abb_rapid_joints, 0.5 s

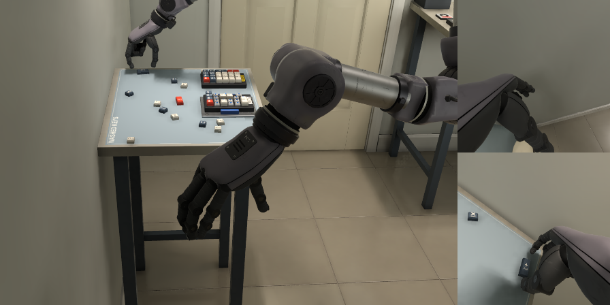R joints -1 41 57 56 -28 -14, 379 -644 32, 0 0 -100, 96 -28 -1, 32, tips 15 14 124, 23 79 125, 5 44 74, -11 40 66, -27 38 59. L joints 1 25 109 21 -71 8, 487 386 214, 0 0 -100, -100 0 0, 96, tips 15 12 123, 26 -105 124, 5 -106 125, -16 -106 122, -40 -102 103. Torso joints 627. Base. Camera 724 992 700, -32 -80 -51, -94 35 4
T_ROB_R: MoveAbsJ [-1.0,40.8,56.6,55.9,-28.4,-14.2], vmax, fine, tool0;
T_ROB_R: g_MoveTo 32.4;
T_ROB_R: Set_thumb [14.9,13.8,124.5];
T_ROB_R: Set_index [23.4,78.8,125.5];
T_ROB_R: Set_middle [5.0,43.6,74.1];
T_ROB_R: Set_ring [-11.3,40.1,66.0];
T_ROB_R: Set_little [-27.0,37.6,59.1];
T_ROB_L: MoveAbsJ [0.6,25.0,108.6,21.1,-70.7,8.2], vmax, fine, tool0;
T_ROB_L: g_MoveTo 96.0;
T_ROB_L: Set_thumb [15.0,12.0,123.1];
T_ROB_L: Set_index [25.9,-105.4,124.4];
T_ROB_L: Set_middle [5.0,-106.2,125.3];
T_ROB_L: Set_ring [-16.1,-106.3,121.7];
T_ROB_L: Set_little [-39.7,-102.0,103.2];
Set_torso [627.0];
Set_base [0.0,0.0,0.0];

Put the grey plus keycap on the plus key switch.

T_ROB_R: MoveAbsJ [1.5,39.5,52.3,58.0,-27.4,-19.1], vmax, fine, tool0;
T_ROB_R: g_MoveTo 24.8;
T_ROB_R: Set_thumb [14.9,19.8,124.5];
T_ROB_R: Set_index [22.4,72.1,125.5];
T_ROB_R: Set_middle [5.0,43.5,73.6];
T_ROB_R: Set_ring [-11.4,40.1,66.1];
T_ROB_R: Set_little [-27.3,37.5,59.2];
Set_base [-0.1,-0.1,0.0];
